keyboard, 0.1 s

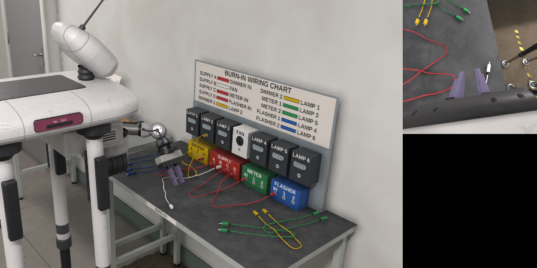R -62 830 1643, 41 82 -41, -71 0 -71, 24. Camera 922, 1 35 94, 100 -4 0

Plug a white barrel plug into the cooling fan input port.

> a9 f9 s8 e5
